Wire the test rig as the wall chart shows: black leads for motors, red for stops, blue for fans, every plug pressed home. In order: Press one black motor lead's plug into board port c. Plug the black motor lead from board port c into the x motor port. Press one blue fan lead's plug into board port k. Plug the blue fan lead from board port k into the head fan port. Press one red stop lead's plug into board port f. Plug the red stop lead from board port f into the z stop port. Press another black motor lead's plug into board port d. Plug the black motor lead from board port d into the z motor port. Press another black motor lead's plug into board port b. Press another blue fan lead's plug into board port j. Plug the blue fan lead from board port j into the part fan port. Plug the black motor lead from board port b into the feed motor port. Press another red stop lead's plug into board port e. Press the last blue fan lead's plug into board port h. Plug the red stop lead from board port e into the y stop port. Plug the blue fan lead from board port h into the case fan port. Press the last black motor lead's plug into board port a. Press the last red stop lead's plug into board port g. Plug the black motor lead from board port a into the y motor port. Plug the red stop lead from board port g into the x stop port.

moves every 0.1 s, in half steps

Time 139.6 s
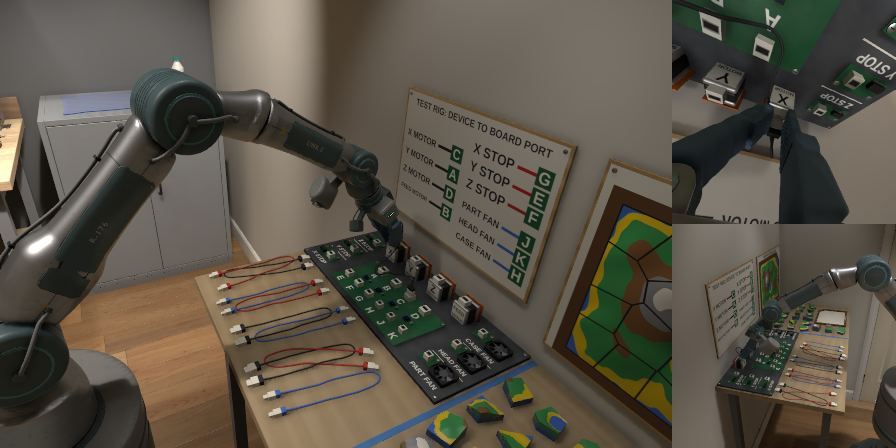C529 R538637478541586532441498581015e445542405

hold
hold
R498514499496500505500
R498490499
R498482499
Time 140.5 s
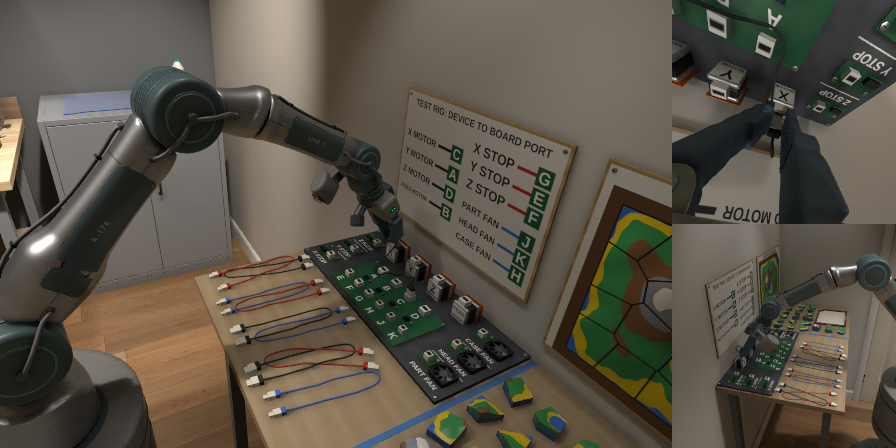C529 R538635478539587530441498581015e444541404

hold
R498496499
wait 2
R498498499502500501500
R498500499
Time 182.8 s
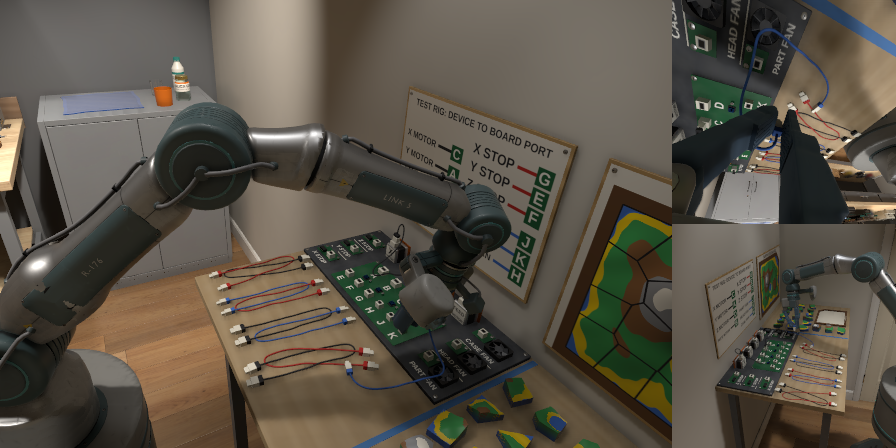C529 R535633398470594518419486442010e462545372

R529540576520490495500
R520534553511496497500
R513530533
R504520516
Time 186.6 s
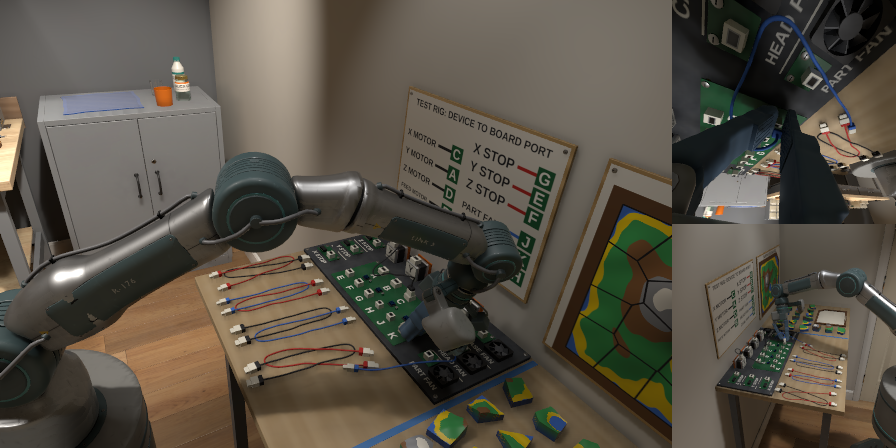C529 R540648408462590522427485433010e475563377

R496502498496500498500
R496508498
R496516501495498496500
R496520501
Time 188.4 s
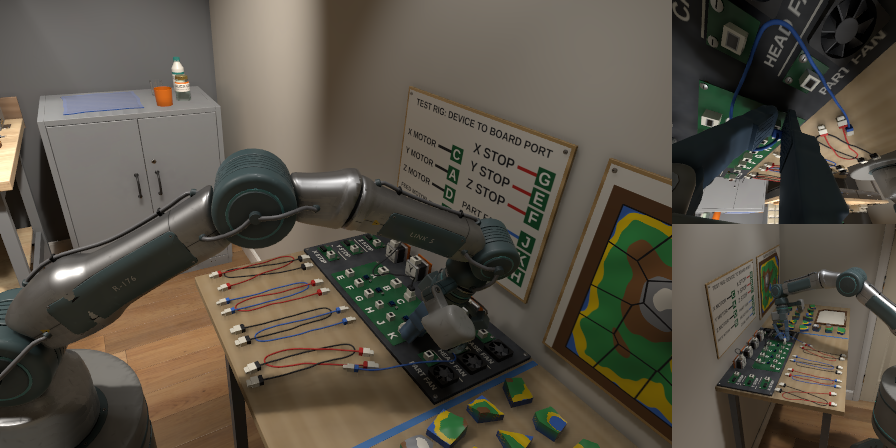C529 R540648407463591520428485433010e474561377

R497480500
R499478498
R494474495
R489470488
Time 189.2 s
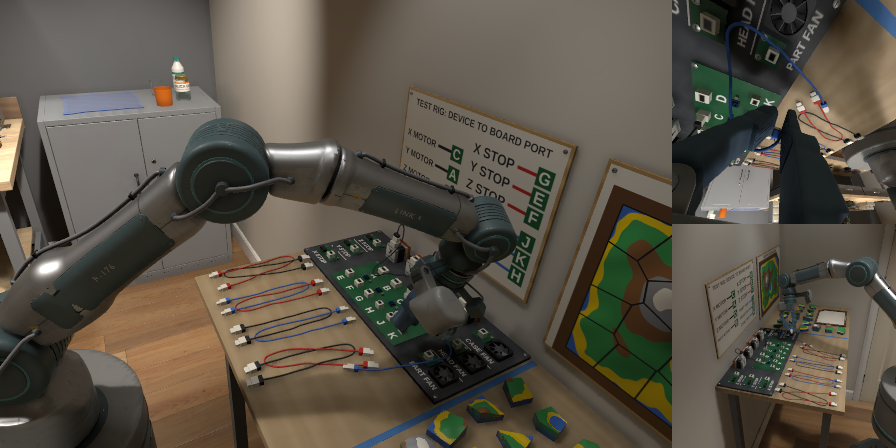C529 R533634399465591521423484438010e465548372

R439438416493526501500
R439442412492528500500
R437446411489532500500
R439450410489536500500
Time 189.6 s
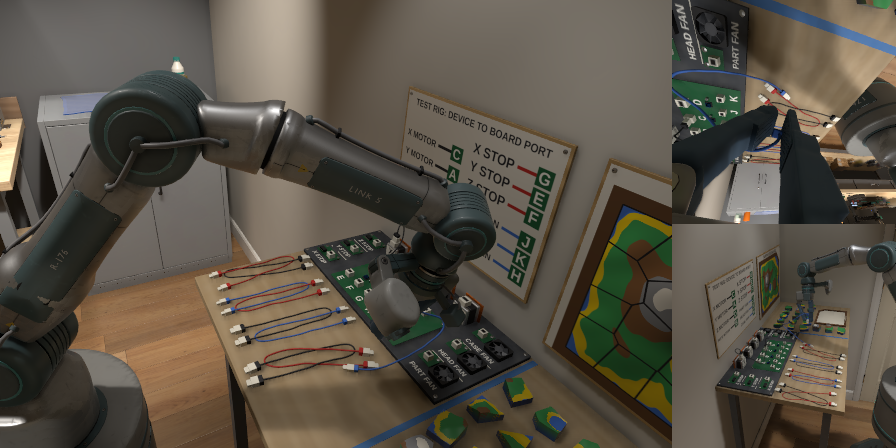C529 R520623381470593522412482457010e449534363

R441456414489538501500
R446464422487540500500
R456474437486542500500
R466482452487544499500
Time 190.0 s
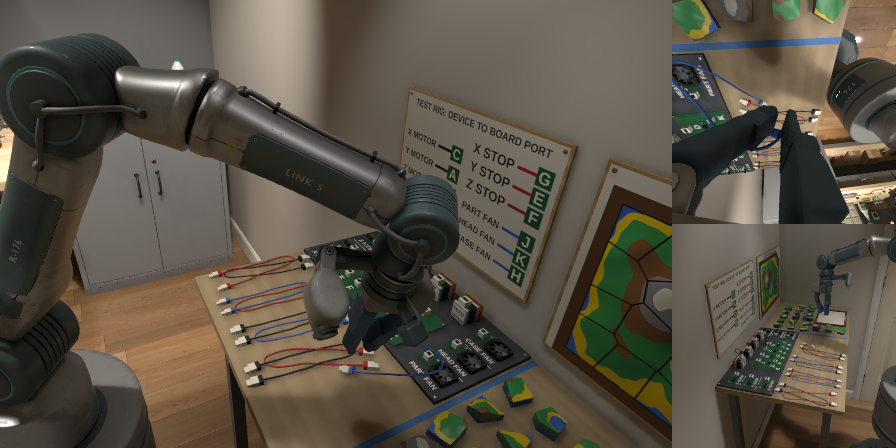C529 R509615365478595522403480486010e434525358

R477492470487544500500
R485500485487542499500
R494508504487542500500
R503514519488542499500
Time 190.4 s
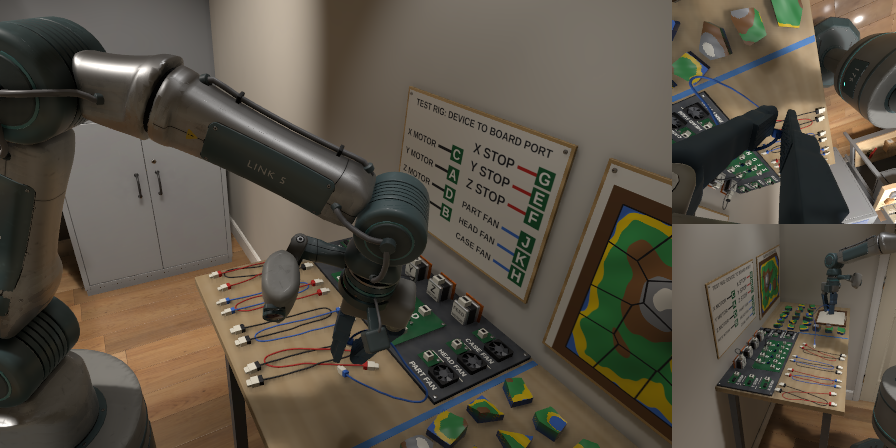C529 R506616361485597520403481518010e427522358

R513522535488542500500
R518528549488542499500
R528536568488542497500
R534542583488542496500
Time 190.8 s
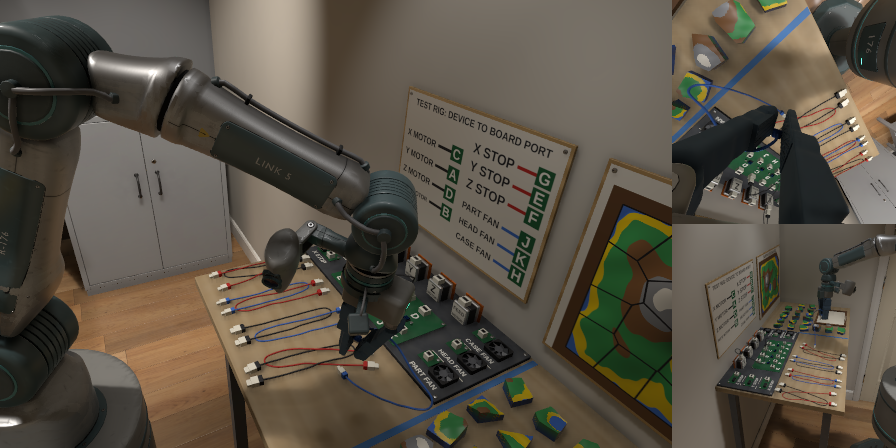C529 R510622371491599514413485548010e428522362

R539546594490540497500
R542548597491538498500
R543548597493534498500
R544548594495528498500
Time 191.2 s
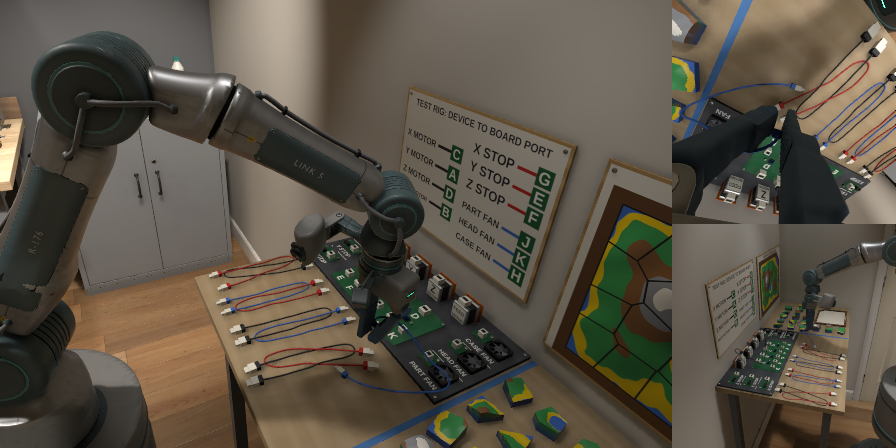C529 R519632390495600507430491570010e438527370

R544546585496520497500
R540542572499514498500
R533534550
R526526531502502499500
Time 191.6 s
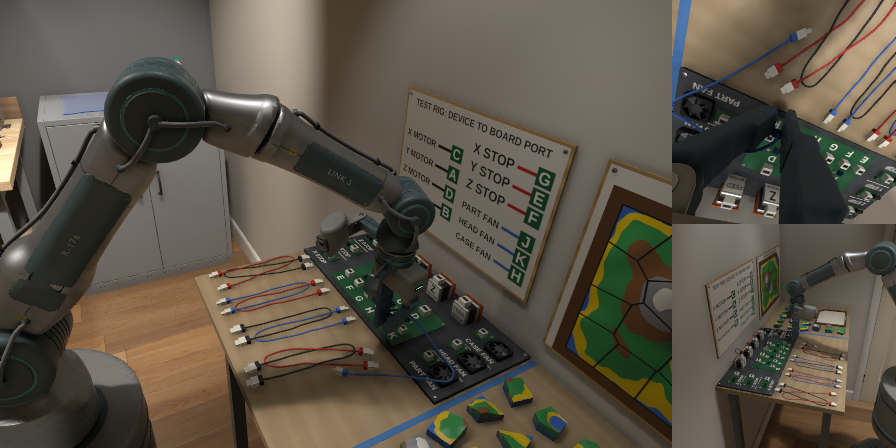C529 R528641405496600505438493578010e448535378

R514516515
R504510502
R499502498
R498500497
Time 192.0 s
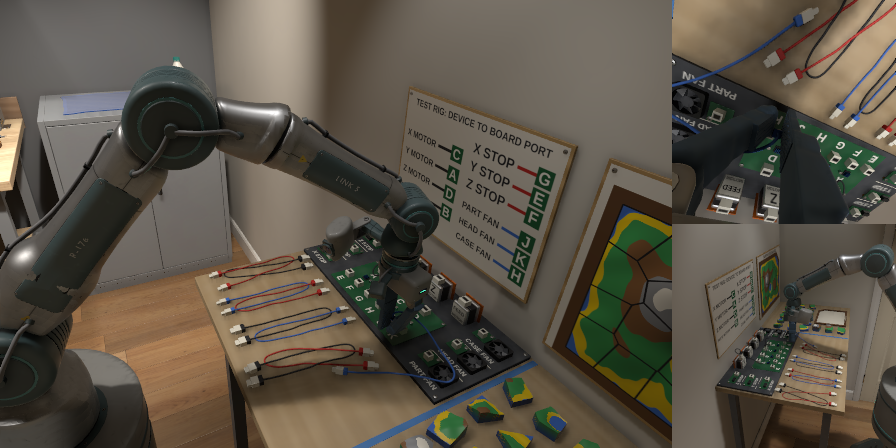C529 R530644407496600506438493578010e450537379

hold
R499498498
hold
hold
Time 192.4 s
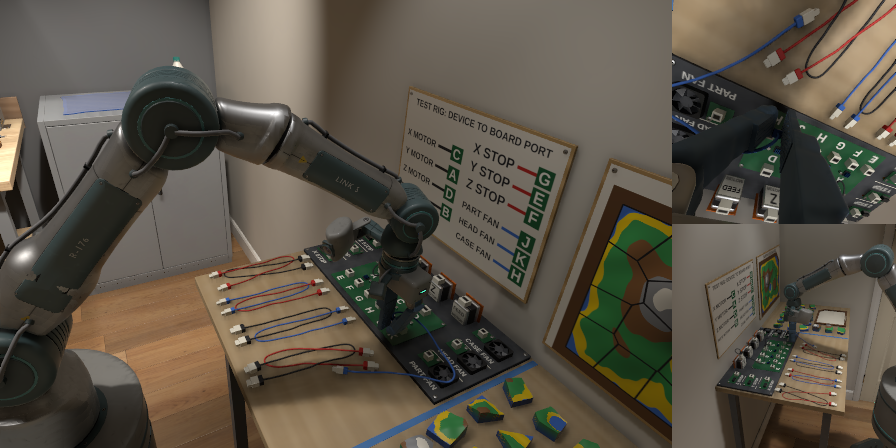C529 R530644407496600506438493578010e450537379

hold
hold
hold
hold
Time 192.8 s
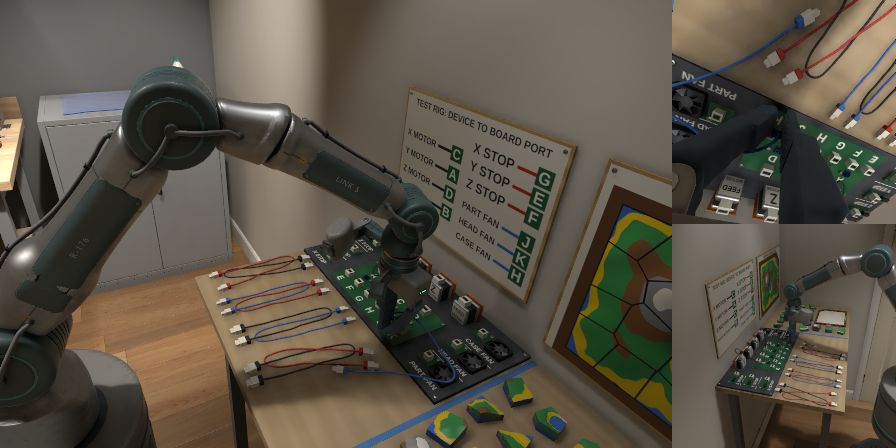C529 R530644407496600506438493578010e450537379

hold
hold
hold
hold
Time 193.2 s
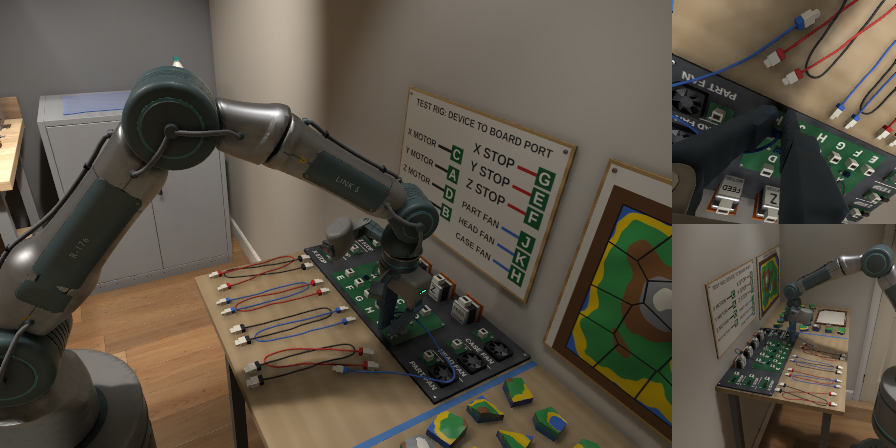C529 R530644407496600506438493578010e450537379

hold
hold
hold
hold
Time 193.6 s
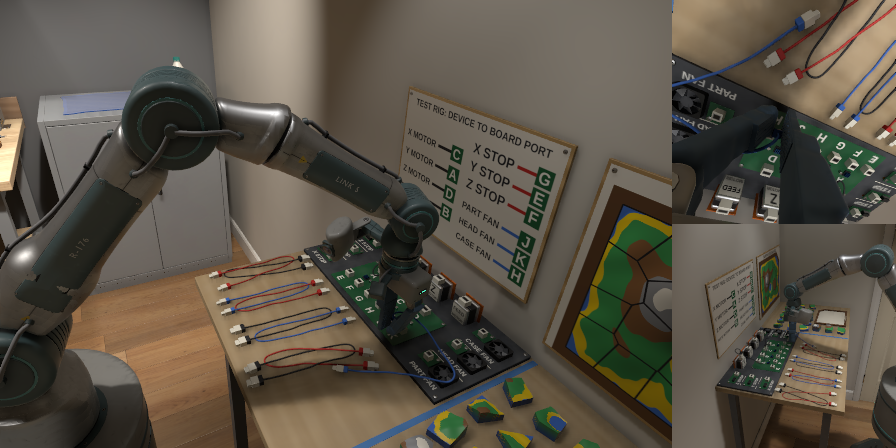C529 R530644407496600506438493578010e450537379

hold
hold
hold
hold
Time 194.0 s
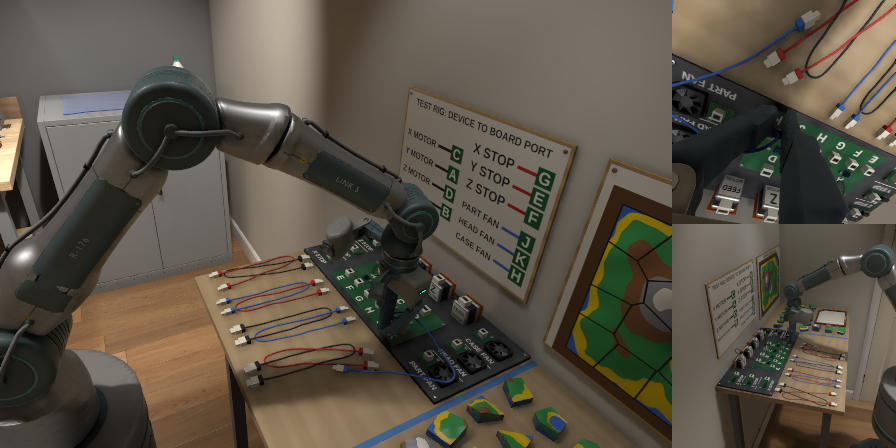C529 R530644407496600506438493578010e450537379

hold
hold
hold
hold
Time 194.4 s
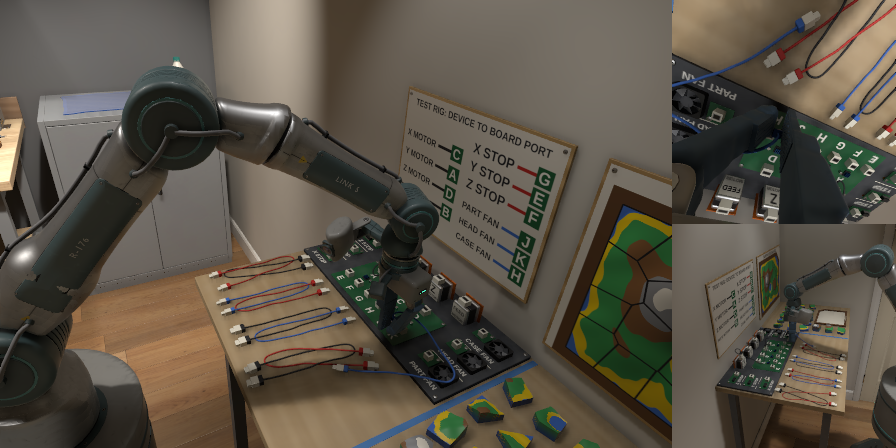C529 R530644407496600506438493578010e450537379

hold
hold
hold
hold
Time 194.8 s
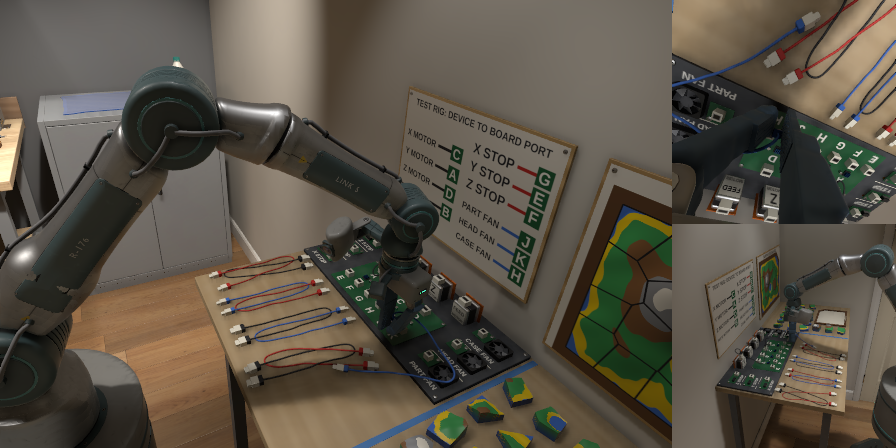C529 R530644407496600506438493578010e450537379

hold
hold
hold
hold
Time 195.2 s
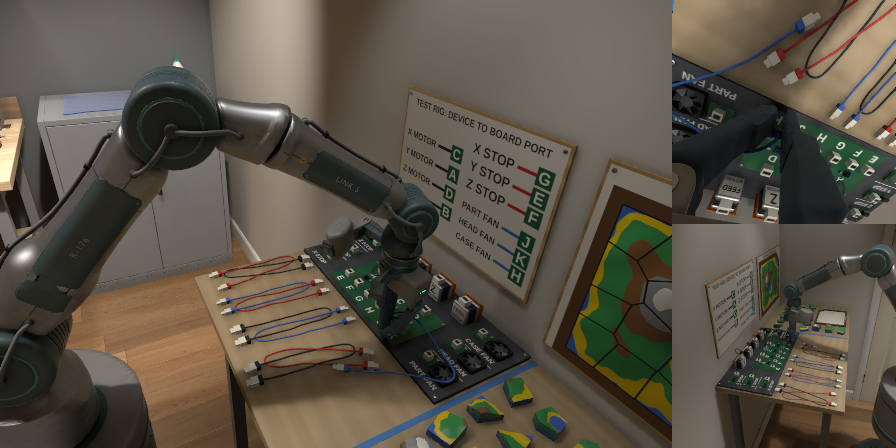C529 R530644407496600506438493578010e450537379

hold
hold
hold
hold
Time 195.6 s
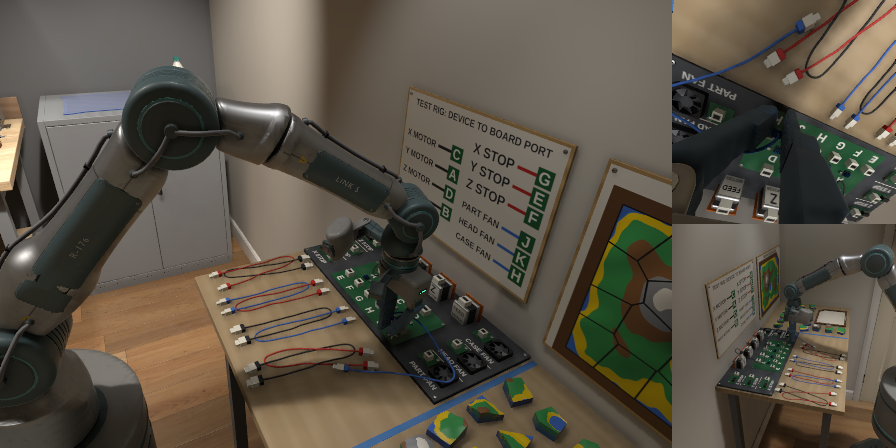C529 R530644407496600506438493578010e450537379

hold
hold
hold
hold
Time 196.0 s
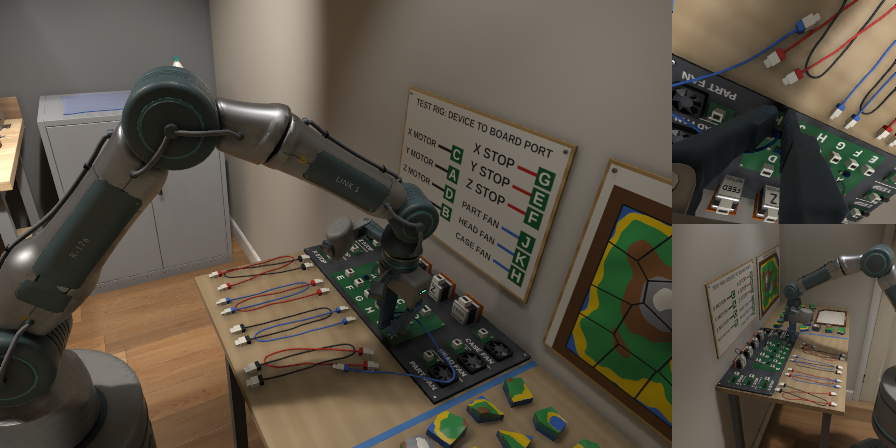C529 R530644407496600506438493578010e450537379

hold
hold
hold
hold
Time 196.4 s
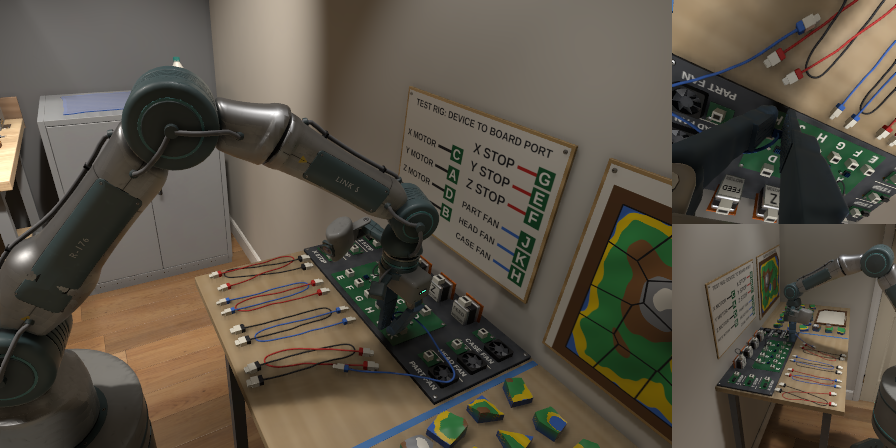C529 R530644407496600506438493578010e450537379

hold
hold
hold
R499498498
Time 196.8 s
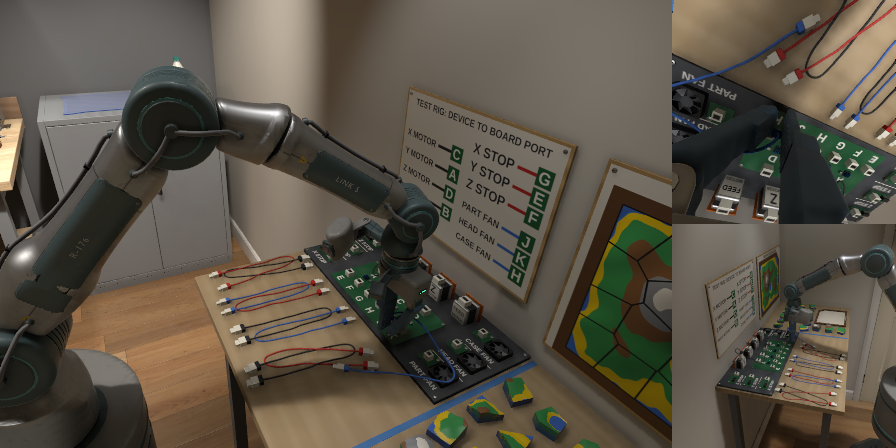C529 R530644407496600506438493578010e450537379

R500502497
R503506498500502500500
R503510498
R503510498
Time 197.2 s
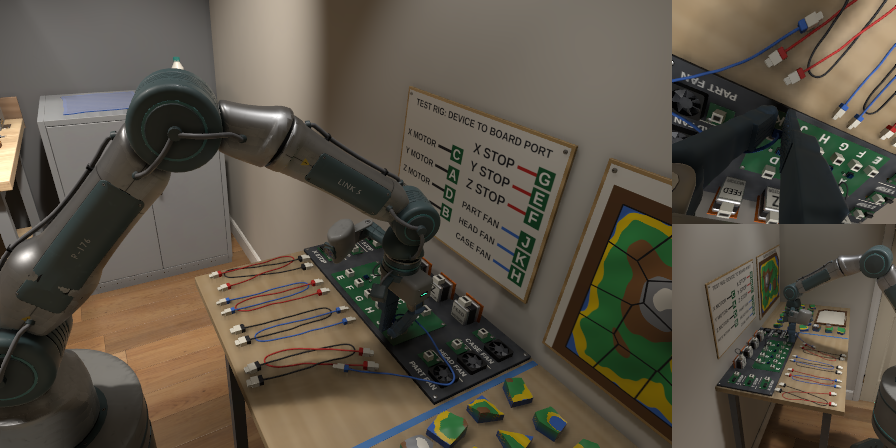C529 R530646407496600506438493578010e451537380

R502508496
R502506499
R503504500
R503502500
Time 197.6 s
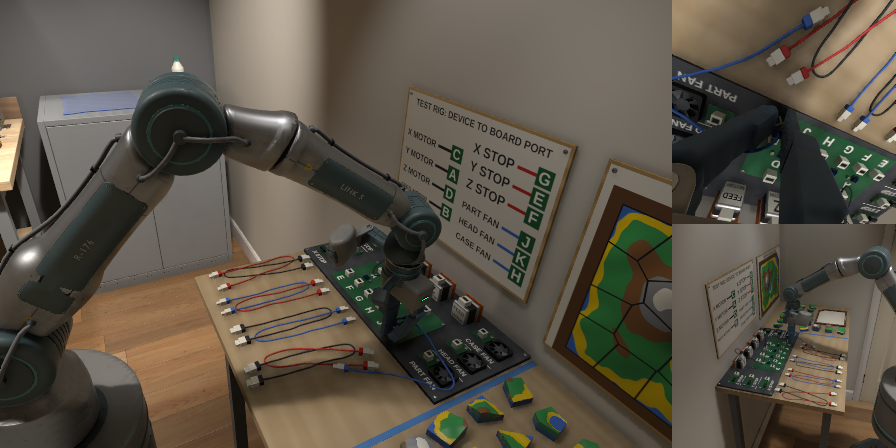C529 R531648407496600506438493578010e453539380

R503498500500500497500
R501496502502500493500
R501496502504500489500
R503496503505500488500
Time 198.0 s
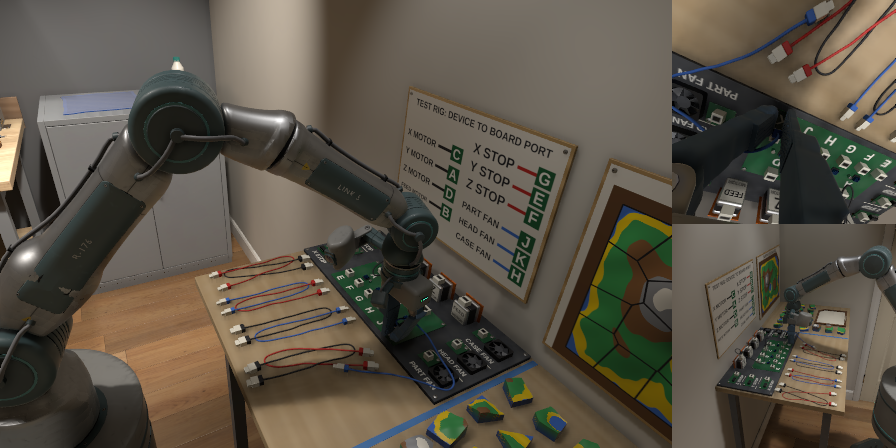C529 R532648407500600507438495578010e451537379

R505496503508500488500
R507494504507500487500
R508494506507500487500
R510494507506500486500
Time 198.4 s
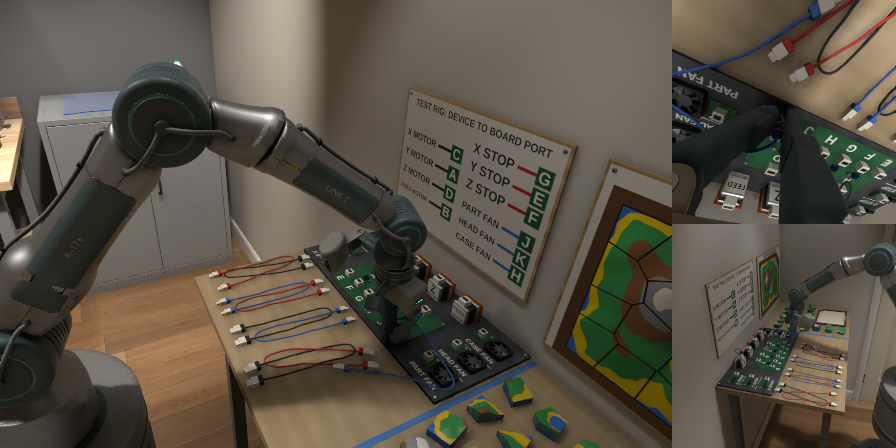C529 R532648408507599511438496578010e449535378

R510494507507500487500
R510492507507500487500
R510494507507500487500
R510494507505500488500
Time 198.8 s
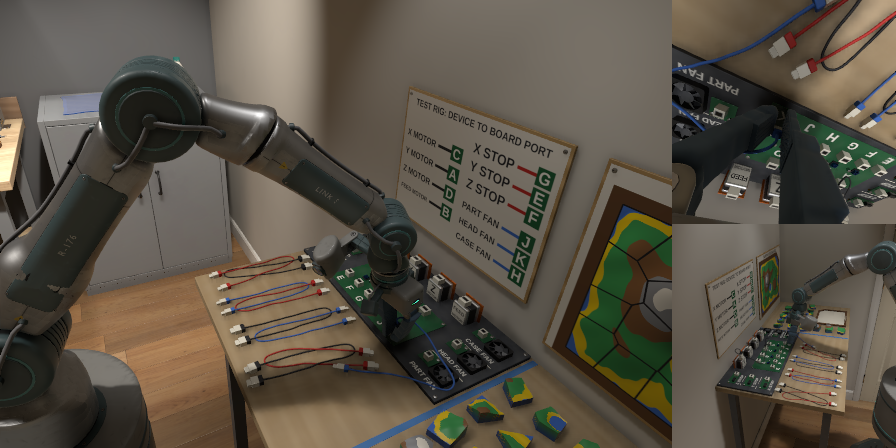C529 R533648408515598515438497578010e446533377

R509494505504500490500
hold
hold
hold
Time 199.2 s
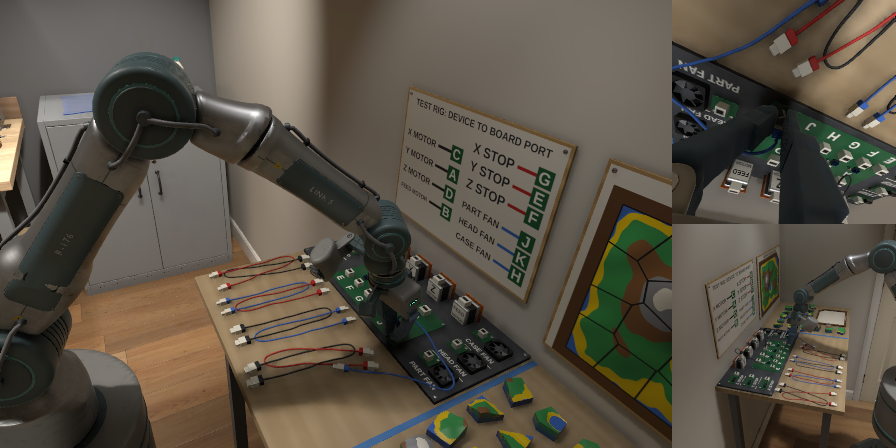C529 R533648408518597516438498578010e445533377

hold
hold
hold
R506494505503500497500
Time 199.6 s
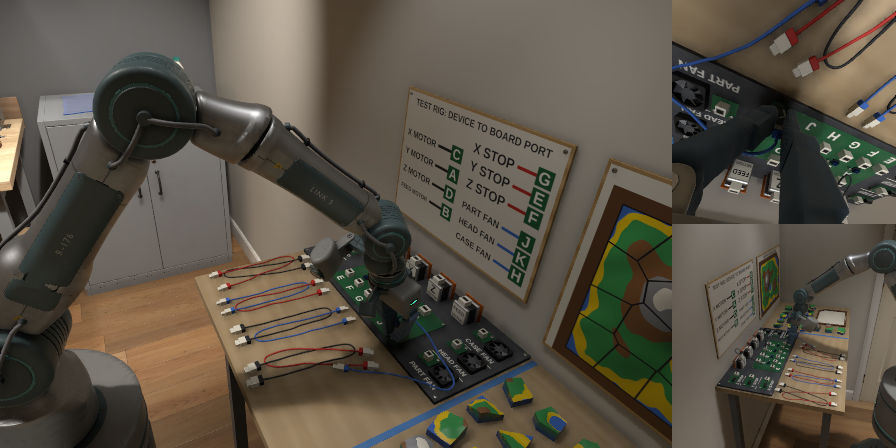C529 R533648408518597516438498578010e445533377

R508494506504500493500
R508494507505500491500
R510494506506500490500
R510494506505498491500
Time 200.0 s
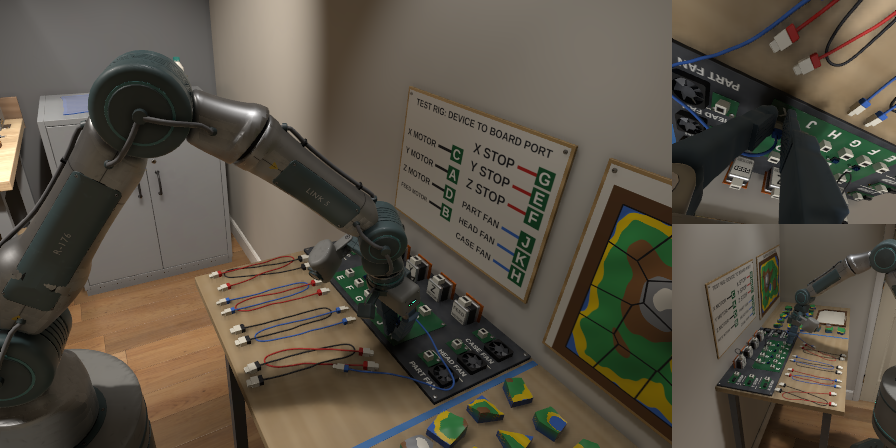C529 R534648409521596519437499578010e444532376

R510494506503500490500
R509494508505500488500
R511494509506500489500
R509494508505500491500
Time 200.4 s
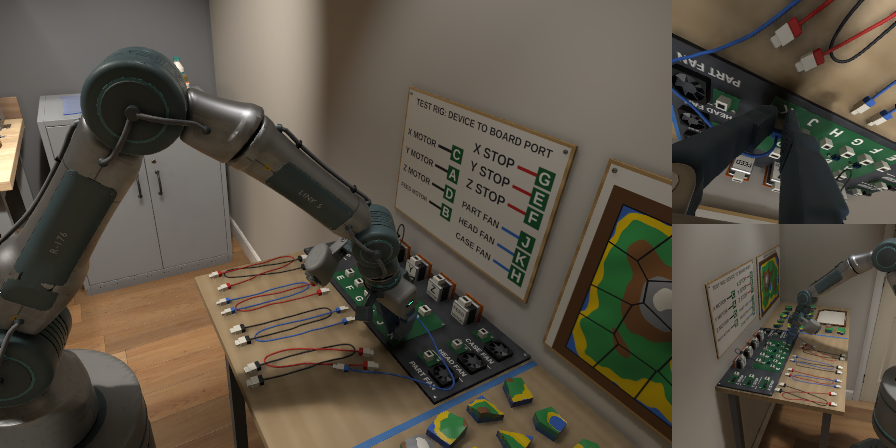C529 R534648409526594521437500578010e443531376

R509494508505500491500
R508494506
hold
hold
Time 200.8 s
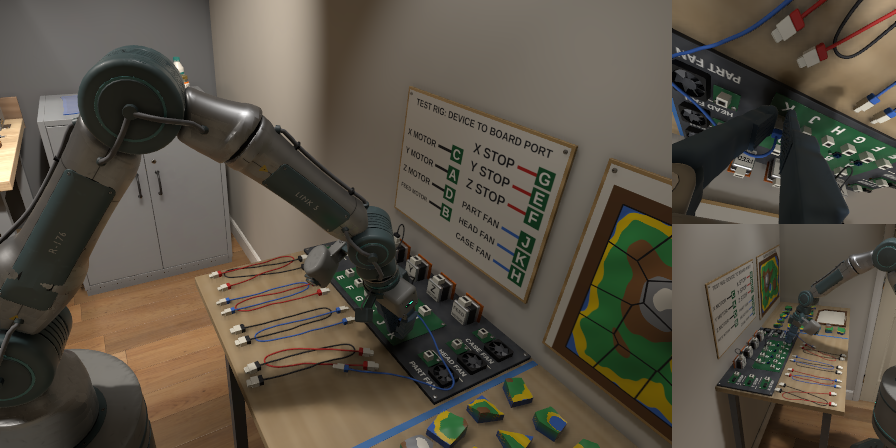C529 R535647410529593523437501578010e442531376

hold
hold
hold
hold
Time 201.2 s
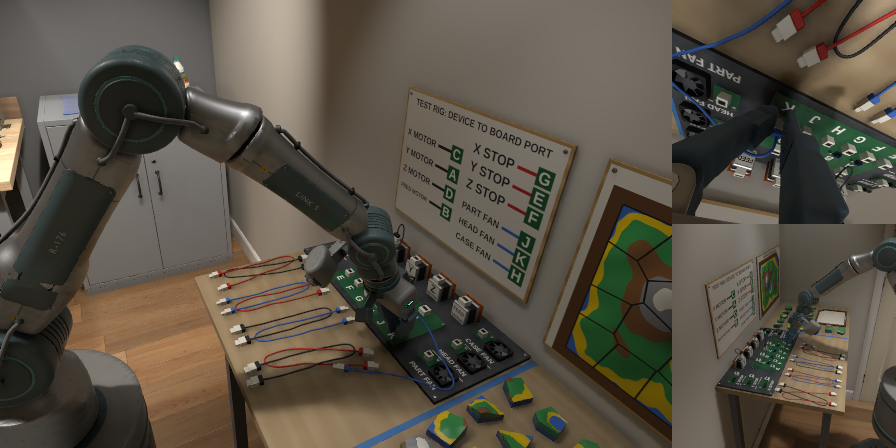C529 R535647410529593523437501578010e442531376

hold
hold
hold
hold
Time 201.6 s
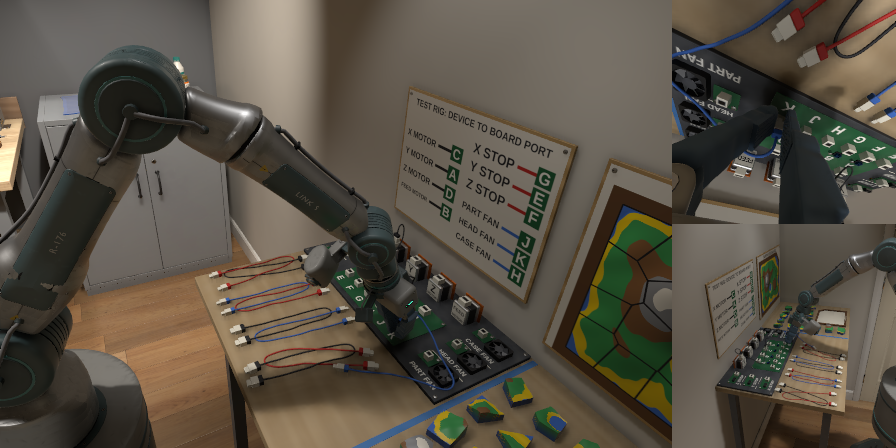C529 R535647410529593523437501578010e442531376

R500496500
R497494498
R495488496500504500500
R494484498498510503500
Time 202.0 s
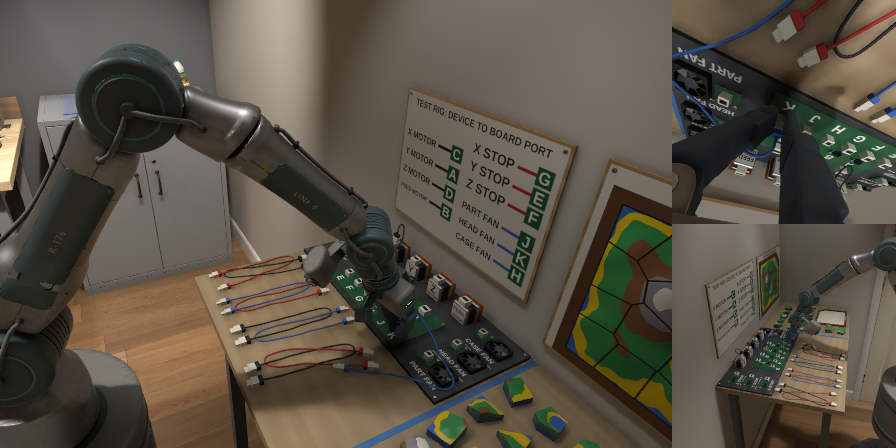C529 R535647410530593523438501579010e441530375

R498480503498516506500
R501480508497518508500
R504486508497516508500
R507494504497514505500
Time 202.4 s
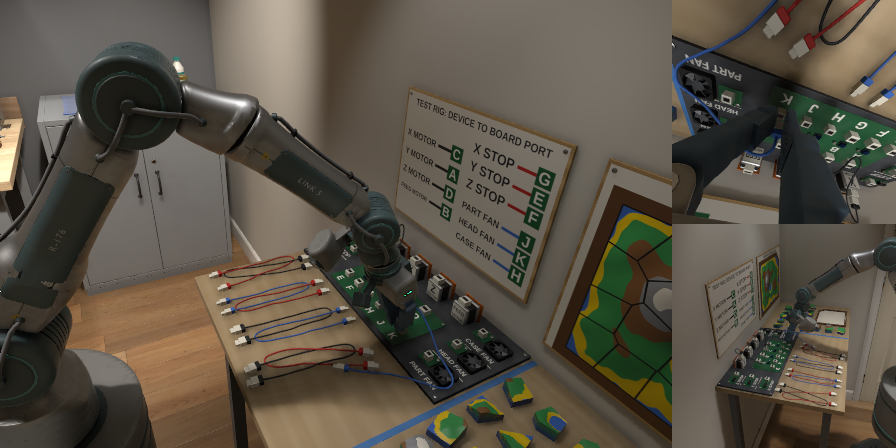C529 R536643411528595517448500585010e441530377

R505500503
hold
R500498500502500501500
R498496499
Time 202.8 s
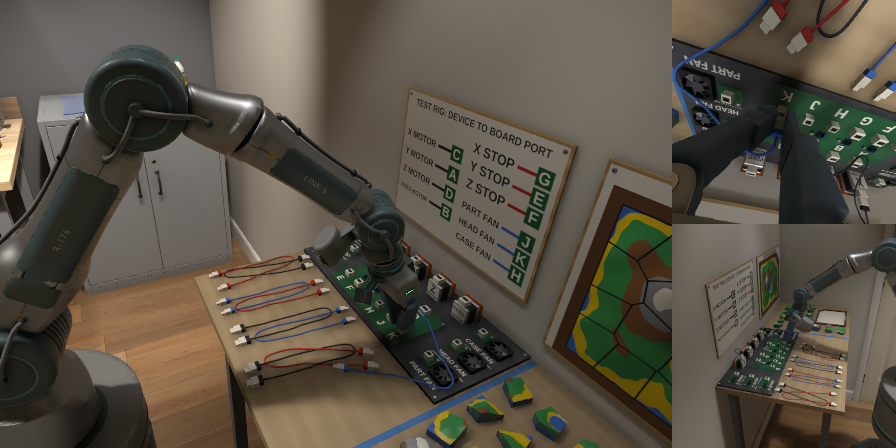C529 R536644412527595515451500587010e442531378

hold
hold
R497500501503502495500
R499502502507502488500
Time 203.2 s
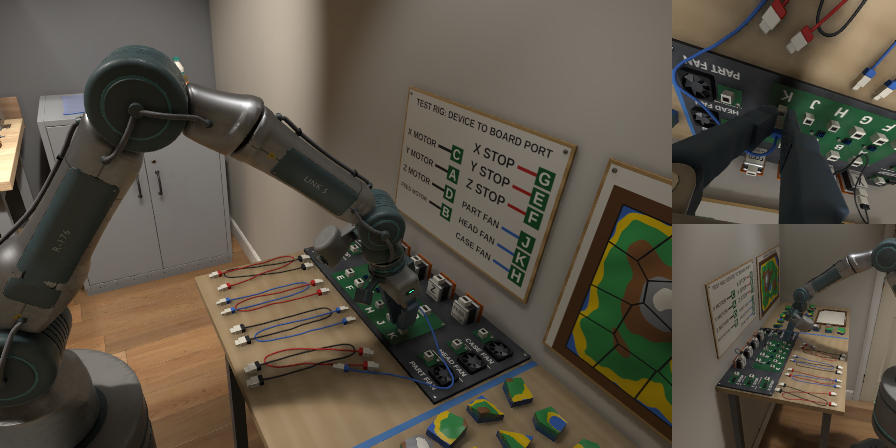C529 R537644412528595516451499587010e442531378

R499502502509502484500
R498502499508502486500
R498504499
R498504499
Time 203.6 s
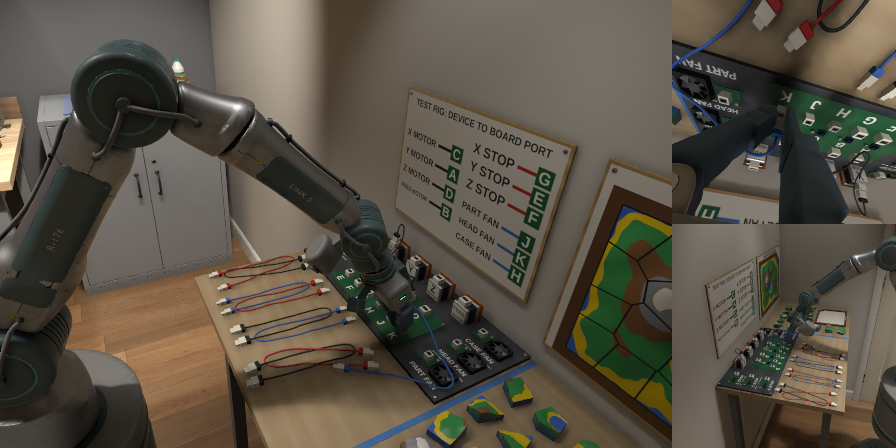C529 R536645412536591521452499588010e440529377

R500506500
R498504499
R498504499
R498504499
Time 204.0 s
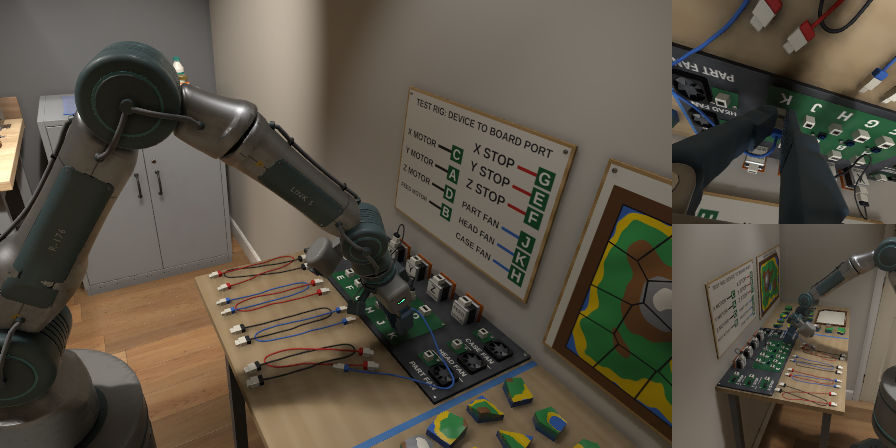C529 R537646412536591521452499588010e441530377

R498506499
R497506498
R497504496
hold
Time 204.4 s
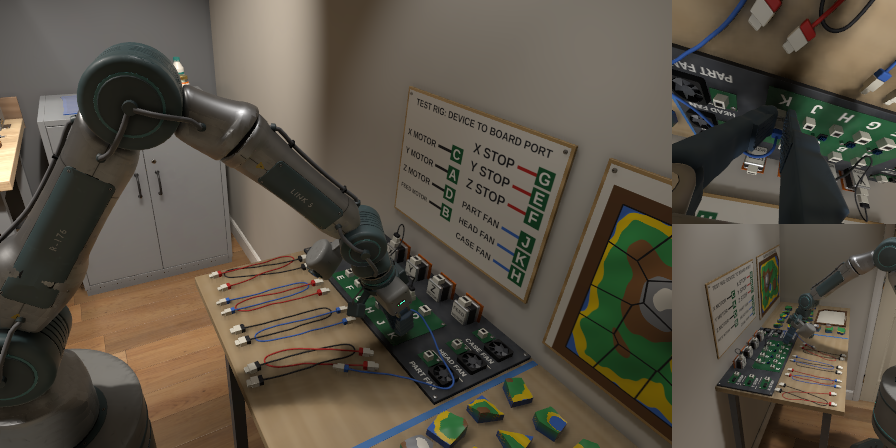C529 R537647412537591521452499588010e441530377

hold
R497510496
R497516496499500502500
R497522496498500503500
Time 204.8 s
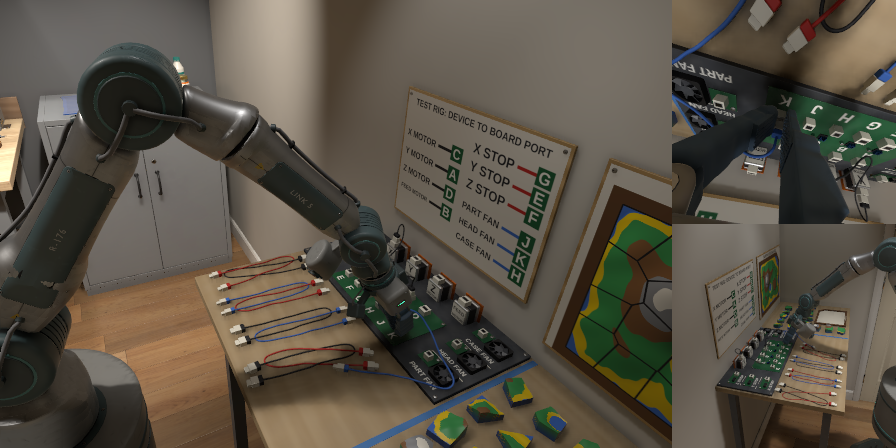C529 R537647412537591521452499588010e441530377

R499530497497500505500
R499534497
R499536497497500505500
hold
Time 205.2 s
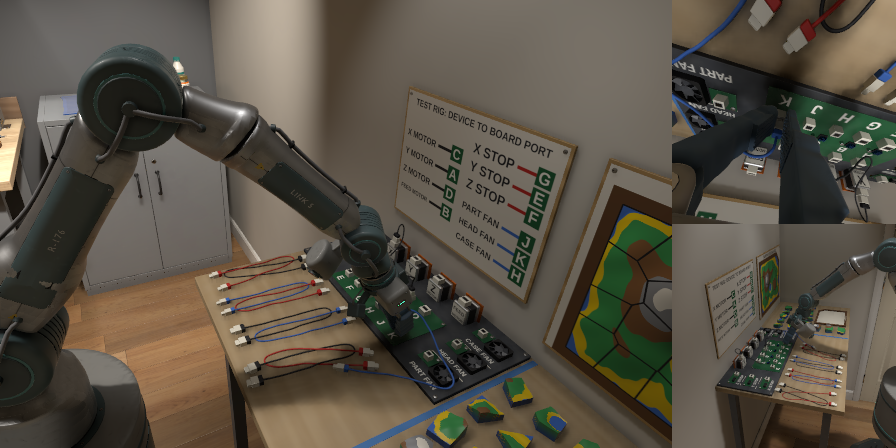C529 R537647412536591521452499588010e442531377

hold
hold
R497516498498500503500
R497500498499502502500
